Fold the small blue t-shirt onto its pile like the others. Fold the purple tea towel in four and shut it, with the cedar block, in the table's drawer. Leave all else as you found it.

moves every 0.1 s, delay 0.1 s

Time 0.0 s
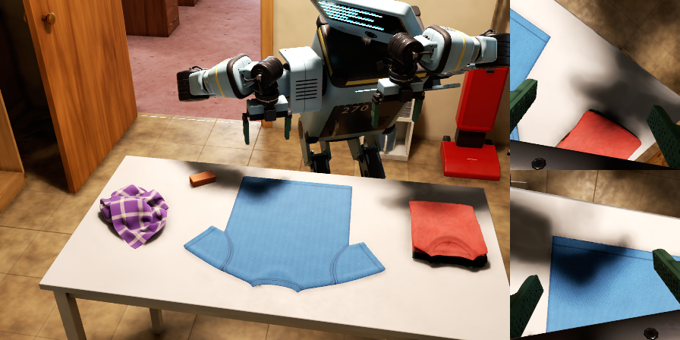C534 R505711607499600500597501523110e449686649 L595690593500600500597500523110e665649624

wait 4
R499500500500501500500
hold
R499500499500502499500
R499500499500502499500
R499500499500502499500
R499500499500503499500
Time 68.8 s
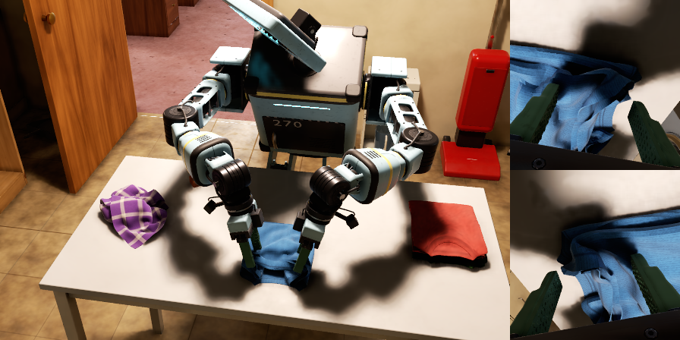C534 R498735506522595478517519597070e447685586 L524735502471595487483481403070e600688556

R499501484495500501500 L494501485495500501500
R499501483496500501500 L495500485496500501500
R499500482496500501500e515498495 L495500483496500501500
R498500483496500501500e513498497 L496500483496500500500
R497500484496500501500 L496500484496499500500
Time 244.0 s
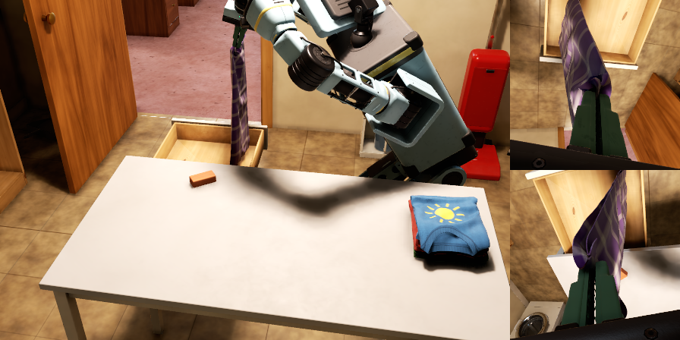C534 R487657684472595484595525483004e523647754 L483659660479595525405475516002e535647595

R501505500500500499500 L501507500
hold
R500500500
hold
hold
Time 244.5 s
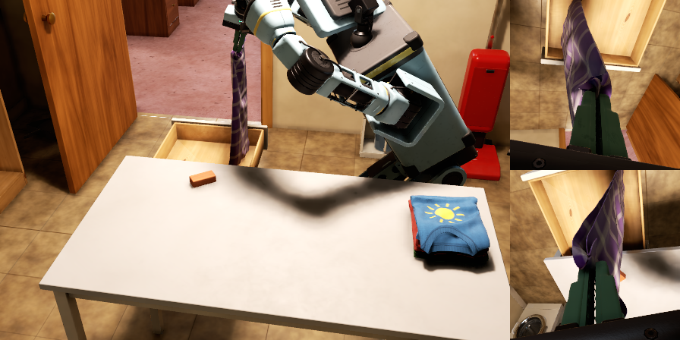C534 R487659684473595484596524483004e522649755 L483662660480595525405475517002e534649594

hold
hold
hold
hold
hold
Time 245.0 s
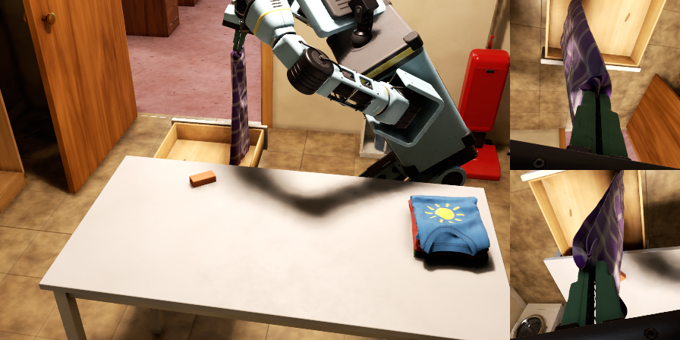C534 R487659684473595484596524483004e522649755 L483662660480595525405475517002e534649594

hold
hold
hold
hold
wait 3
R497504500500500501500 L497504500
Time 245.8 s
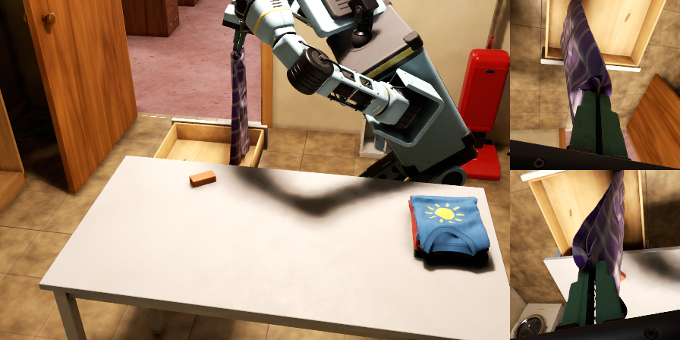C534 R487659684473595484596524483004e522649755 L483662660480595525405475517002e534649594

R495509501 L495508500
R492513502501500501500 L492512501500501501500
R490514502501500502500 L490514502
R489514501500500502500 L490515502500500502500
R489514502500500502500 L489514502501500502500
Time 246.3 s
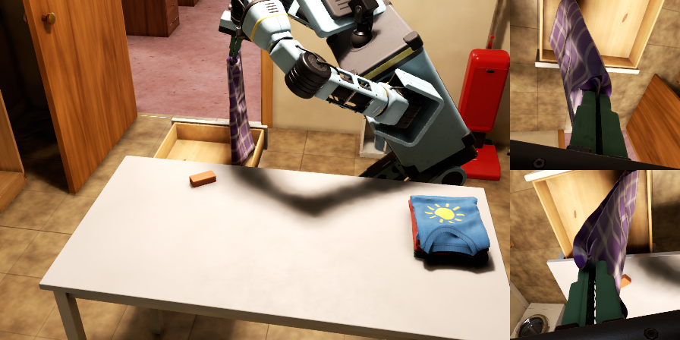C534 R483665684471594484595527483004e520652757 L479667660479595525405474517002e533652594

R489514502501500503500 L488514501501500502500e498505498
R488514502 L488514502500500503500
R487513502500500502500 L488513502500500503500
R487512503500500503500 L488513503501500502500
R487513503500500503500e499504505 L487513503501500502500
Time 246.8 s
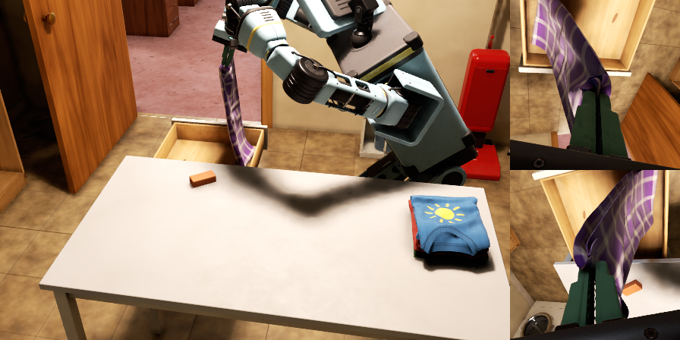C534 R477672685467593485594531484004e518657759 L473675661474593526406470517002e531655593

R487513502501500503500 L487513502500500503500
R487512502501500503500 L487513502500500503500
R487513502500500503500 L487512502501500503500
R487513503500501502500 L486512503501500503500
R487513503500501502500 L487513503500500503500
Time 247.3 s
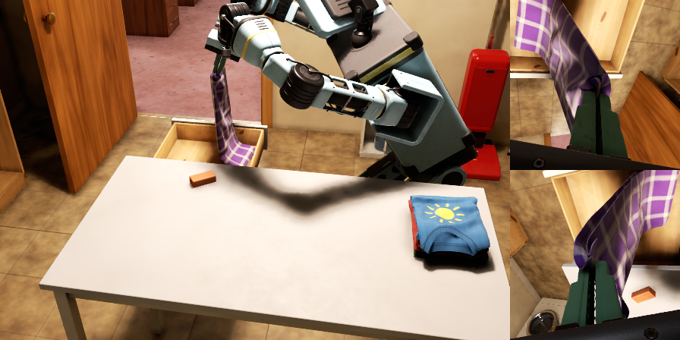C534 R470680687462591486592536484004e517660761 L466682663470592527408465516002e529660594

R487513502500500503500 L487513502500500503500
R487513503501500503500 L487513502501500503500
R487513502501500503500 L488513502501500503500
R487512502500500503500 L488513502501500503500
R487513503500500503500 L487513502500500503500
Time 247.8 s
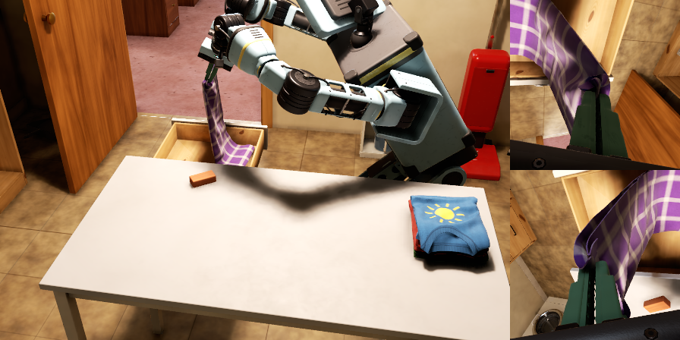C534 R463687688457589487590541484004e516664762 L459689664465590527410460516002e527664595

R487513503501500503500 L487513503500501503500
R487512503501500503500 L487513503500500503500e498504503
R487513502500500503500 L487513502501500503500
R487513503500500503500 L487512502501500503500
R487513503501500503500 L487513502501500503500
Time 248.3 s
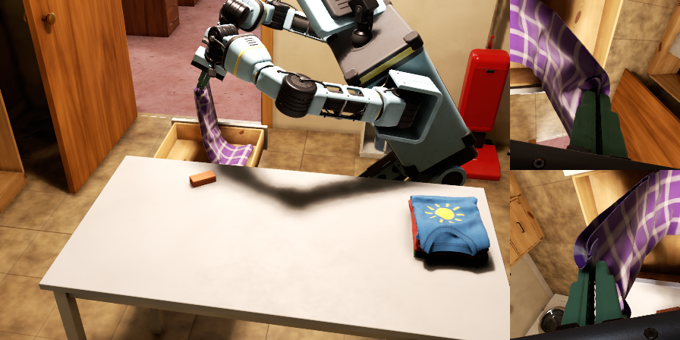C534 R456694689453587487588545485004e515669763 L452697665461587528412455516002e525668596

R487512502500501503500 L487512502500500503500
R488513502500500503500 L488513503500500503500
R488513502501500503500 L487513503501500503500
R488512503501500503500 L488512503501500503500
R490510501 L490510501
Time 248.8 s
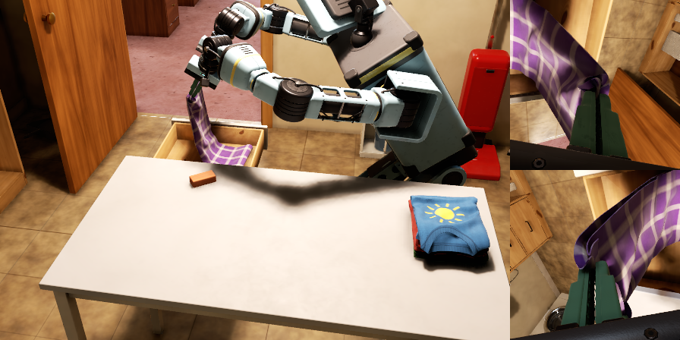C534 R449701691448585488585550485004e514673763 L445704667456585529414451516002e524673599

R492507502500500501500 L493507501500500502500
R496503500500500501500e500498499 L496504501
R499501500
hold
hold
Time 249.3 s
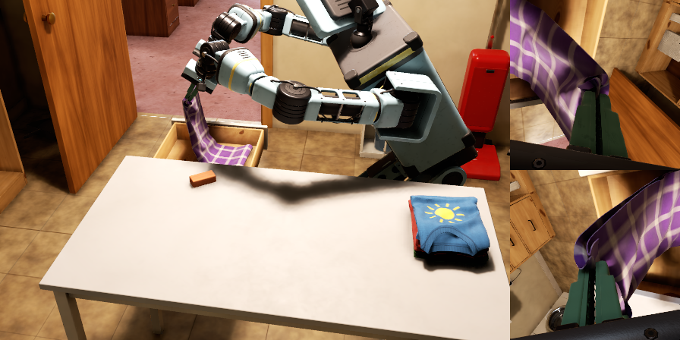C534 R446704691447584488584552485004e514674763 L442706667454584529415449515002e523675600

hold
hold
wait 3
R496500501500500501500 L496499501500500501500
R492499501500500502500 L492499502501500502500
R488500502501500503500 L487500503501500503500
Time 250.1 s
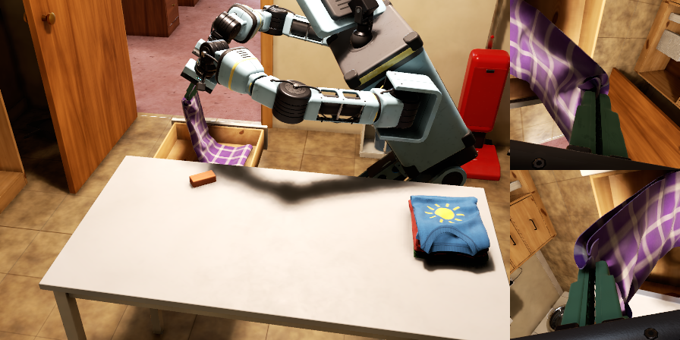C534 R445703691446583488584553485004e514674763 L441706667454584529416448515002e523675601

R485500503501500504500 L484500502501500504500
R484499504501501504500 L484499503501500505500
R484499503500501504500 L485499503501500505500
R484499503500500505500 L484499503500500505500e498498511
R484500503501500504500 L483499503501499505500
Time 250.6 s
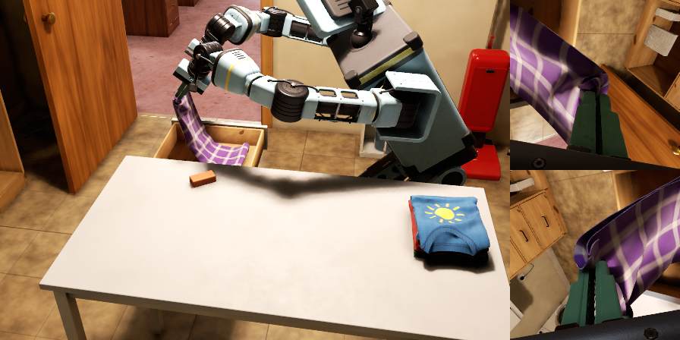C534 R437703693440579489580558485004e513675761 L433706668448580531420442514002e522677605

R484500503501500504500 L484498503501499505500
R484500503501500504500 L484499502501500504500
R484499504501500505500 L484499503501500504500
R485499503500500505500 L484499503501500505500
R488499502500500503500 L487499502500500504500
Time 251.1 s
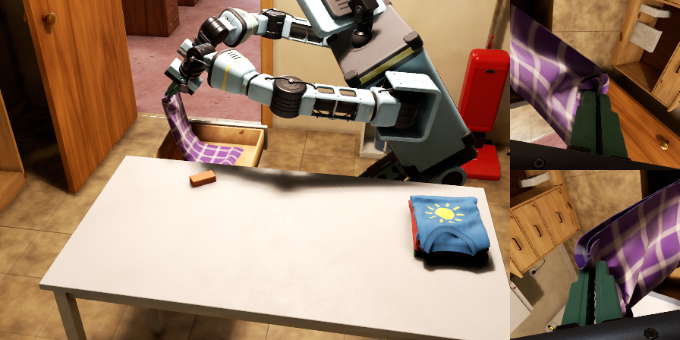C534 R428703694434575491575565487004e513676759 L424706670442575532425436513002e521677612

R491499501500500502500 L491500502500500503500
L495500501
R499500501500500501500
L500499500
R500500500
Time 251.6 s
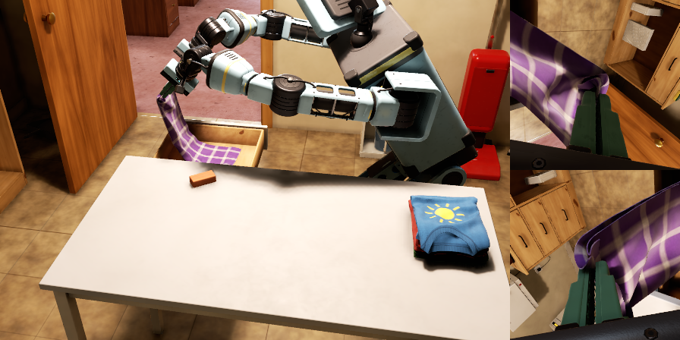C534 R425703695432573491573567487004e512677758 L420706671439573532427433513002e521678617

hold
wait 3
R500500499
hold
hold
hold
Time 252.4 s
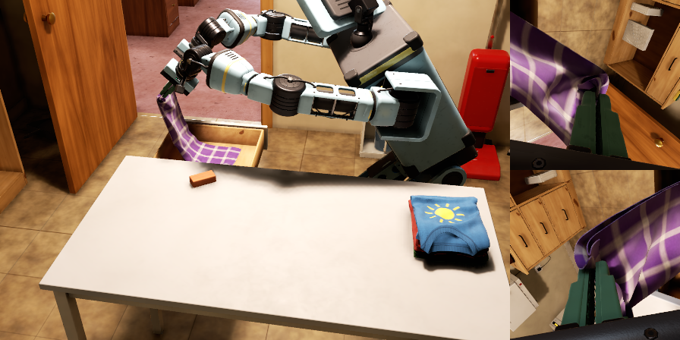C534 R425703695432573490573567487004e512677757 L420705671439573532427433513002e521678617

R499505500 L500505500
R499511500 L499511500
R499517500501500499500 L498516499500500499500
R499520500e499506500 L499519499
R500520499500500499500e499505500 L500520499
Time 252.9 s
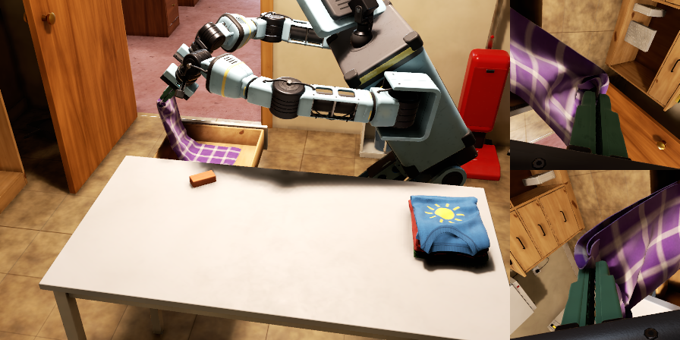C534 R424708694432573491574566487004e512679758 L420711670440573532426434513002e520680616

R500519500 L500519498500499499500
R502519499500500498500 L502518498500500498500
R504521499500500496500 L504520499500500497500
R507519497499500496500 L506518497499500496500
R511519496499500496500 L509518496499500496500
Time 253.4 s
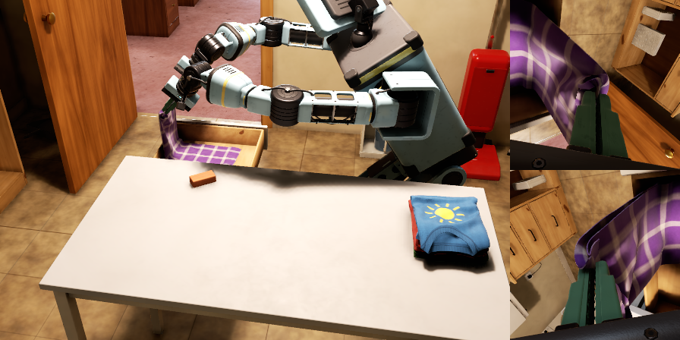C534 R425719694436576491576563487004e512683758 L421721670442576531424437513002e520685615

R513517496499500496500 L511516496499500496500
R514516496499500495500 L513515497499500495500
R515514497499500495500 L514513497499500495500e501500488
R516512497499500495500e501502505 L516512497499500495500
R518511497499500494500 L517511497499500494500
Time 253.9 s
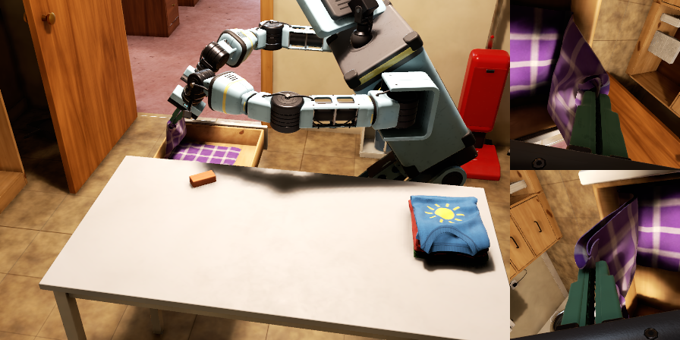C534 R433728692442581489581556486004e512687760 L428730668449581530419443514002e520688609

R518509496499500494500 L518510497499500494500
R519512496499500494500 L519511497499500494500
R519511497499500495500 L518510497499500494500
R519511497499500495500 L517510497499501494500
R518512497499500494500 L517511497499501494500
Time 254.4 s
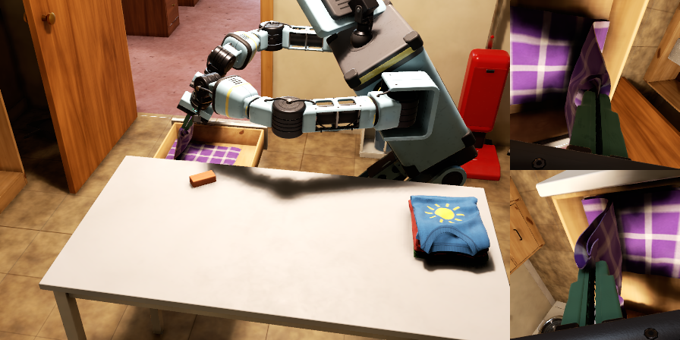C534 R444734690451586488587548485004e512689762 L438735666458586528413453515002e521689603

R518512496499500494500 L517511497499500494500
R517512496499500494500 L516511497499500494500
R517513497499500494500 L516512497499500494500
R517513497499500494500 L516512497499500494500
R517513497499500494500e501504503 L515513497499500494500
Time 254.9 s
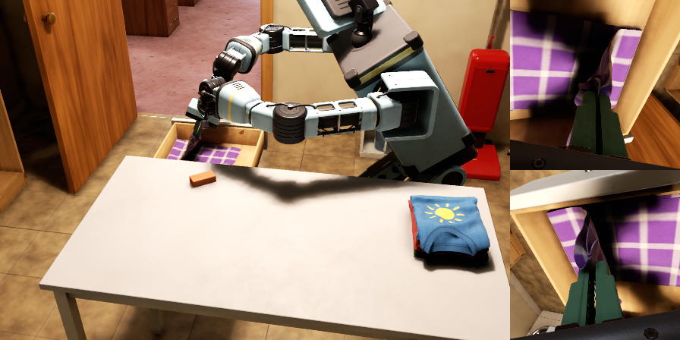C534 R453740689460591486591537484004e513692764 L447741665467591527409463516002e522691599

R516514497499500494500e501503503 L515513497499500494500
R515514497499500495500 L514513498499500495500
R515515497499500495500 L514514498499500495500
R514515497499500495500 L514515497499500495500
R513516497499500495500 L513515497499500495500
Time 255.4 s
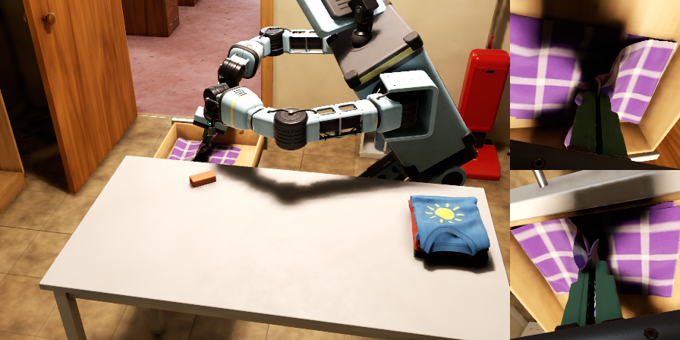C534 R462748687470594485595528483004e513695765 L455749663477594525405472516002e523694596

R510513498499500496500 L510512499499500496500e501501498
R507509499500500497500 L507509499499500497500
R504505500 L503504499500500498500
L501501500
R500500500
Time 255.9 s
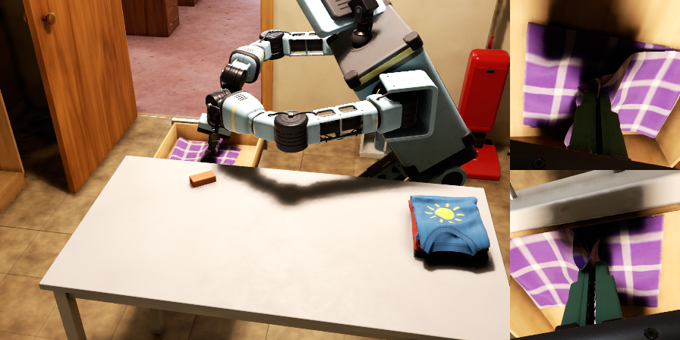C534 R466753686475595484596522483004e514699765 L459753663482595525404478516002e523695595

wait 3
R501501499 L501501499
R502502499 L503502499
R504503499499500499500 L504503499
R504503499 L504504499500500499500
R504504499 L504504498
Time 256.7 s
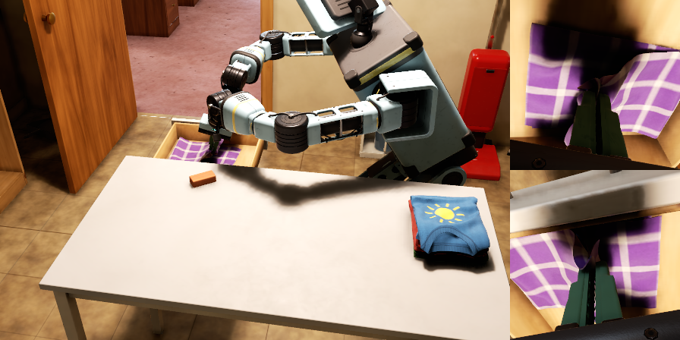C534 R467754686475595484596522483004e514699765 L460754662482595525404477516002e523696594

R503504499500499499500 L504504498
R503504499 L504504499499500499500
R503504499 L505505499
R504505499 L504505499
R503505499500500499500 L503505499500500499500
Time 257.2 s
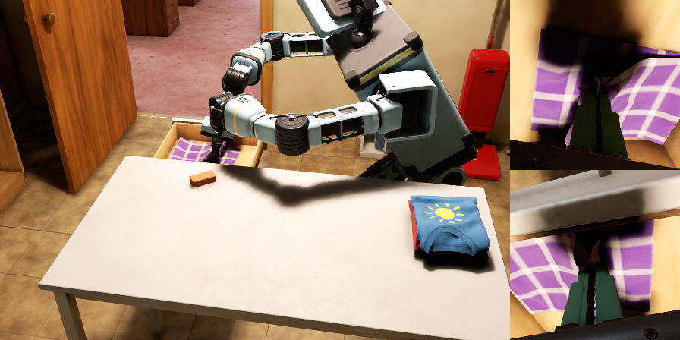C534 R469756685476596483596521483004e514701766 L462756662483596524404479517002e524697592

R502505499 L502505499
R502505499 L502505500500501499500
R502506500499500499500 L502505499
R501505500 L502505500500500499500
R500505500 L501506500
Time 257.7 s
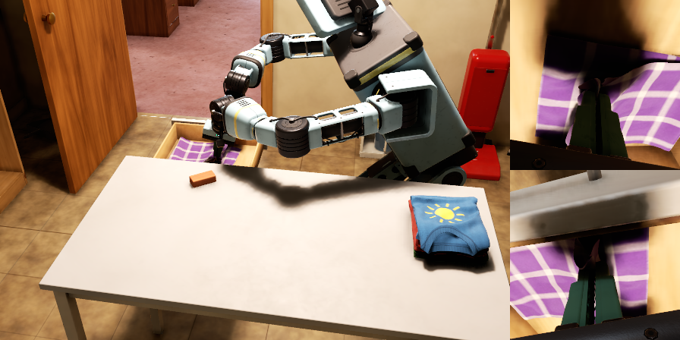C534 R470759685478596482597519483004e514702766 L464759661485596524404480517002e524698592

R500506499 L500506500
R500506500500500499500 L500506500
R500506500 L500506500500500499500
R499506500 L499505500
R499506500 L499505500
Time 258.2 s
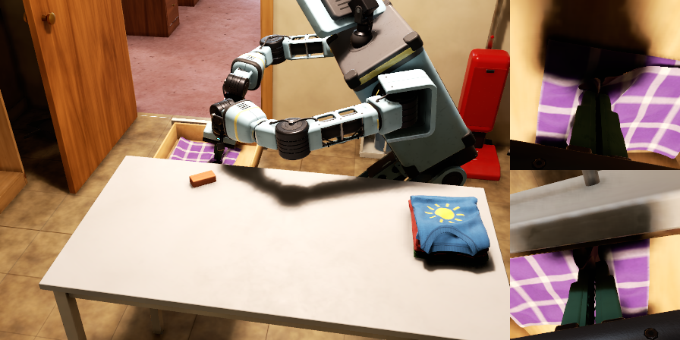C534 R470762685479596482597518483004e514704765 L464762661486596524403481517002e524700592

R499505500 L500505500
R499505500500500499500 L500506500
R498505501 L499506500499500499500
R498505501 L499505500
L499503500
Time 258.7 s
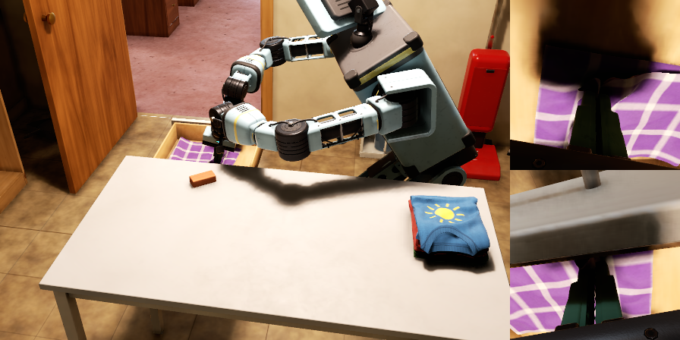C534 R470765685480596482597517483004e514706765 L464765661487596523403482517002e524702594

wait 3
L500500500
hold
R500501501
hold
hold
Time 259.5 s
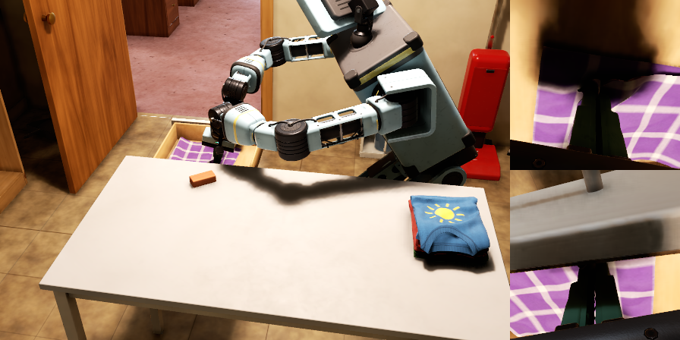C534 R469766685480596482597517483004e515706765 L463766661487596523403483517002e524702594

hold
R501501499500500500505 L502501500500500500510
R503502499500500500512 L504501499500500500514
R505502499e500497501 L505502499
R504500499500500500508 L504501499500500500508
R504500499 L504500500
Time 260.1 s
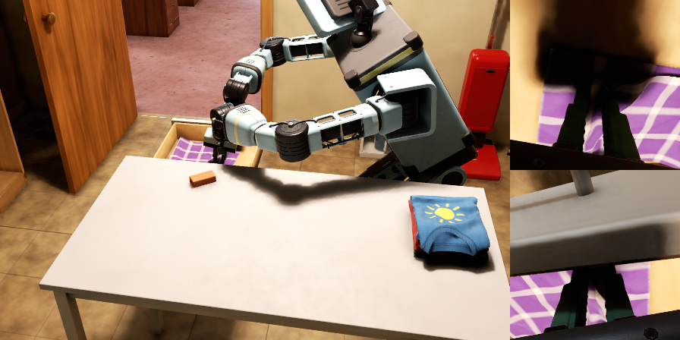C534 R471766685480596482597517483023e515706765 L465766661487596523403482517023e525702593

R505501499500500500508 L504501499500500500508
R504501499 L504501499
R504501499 L504501499
L503500500
hold
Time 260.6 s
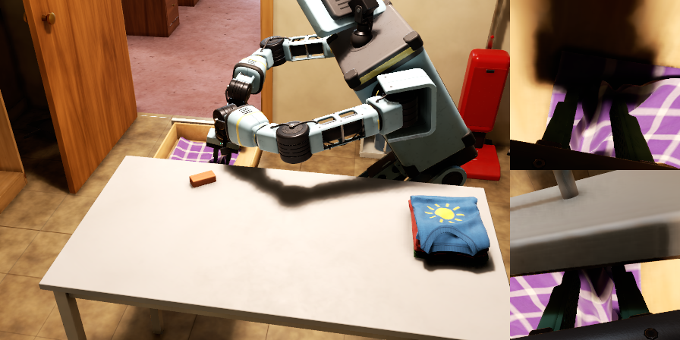C534 R473767685480596482597517483032e515706766 L467767661487596523403482517032e525702591

L500500500
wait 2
R499498500500500498500 L498498500500500498500
R497496500499500497500 L497496500500500497500
R495495501499500496500 L495496501500500496500
R494496501499500495500 L494497501499500495500
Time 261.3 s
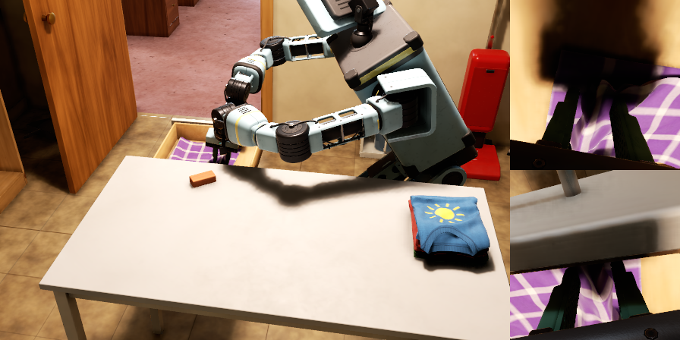C534 R473766684482597482597515483032e515705765 L467766661489597523403485517032e525702592

R493498501499500495500 L493497502499500495500
R492499502499500496500 L492499502499500496500
R492500502499500496500 L491501502499500496500
R492501501500500496500 L492501502500500496500
R493502501500500497500 L493501501500500497500
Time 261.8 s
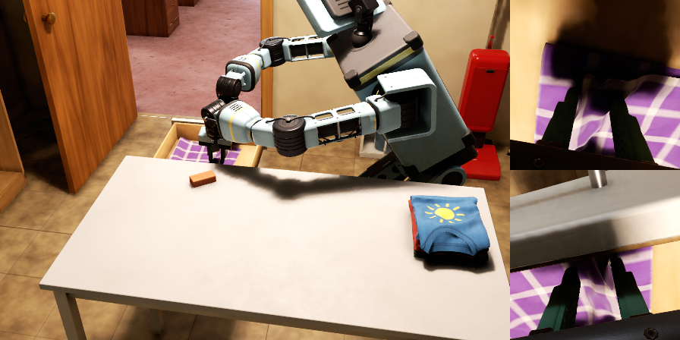C534 R469765685490598480598506483032e514705763 L463765661497598522402494517032e523702600

R494501501 L495501500
hold
hold
hold
hold
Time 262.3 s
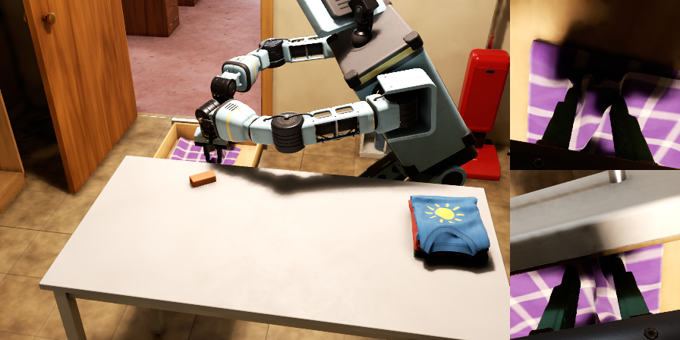C534 R466765686493598480598504483032e514705761 L461765662500598522402496518032e522702604

hold
R500500500500500499500 L499500500
hold
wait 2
R501500500500500500494 L501500500500500499490
R503500500500500500487 L503500500500500499490
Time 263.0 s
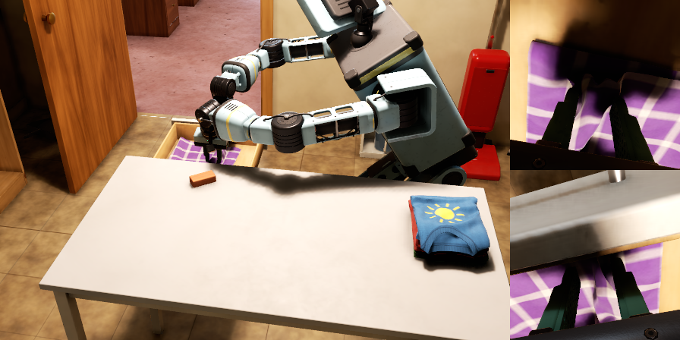C534 R466765686494598480598503483032e514705761 L460765662500598522402496517031e522702604

R504501500 L504500500500500500491
R504501499500500500494 L503500499500500500490
R503500499 L503500499
R503500499500500500493 L504500499500500500490e500496495
R504500499500500500494 L504501499500500500490
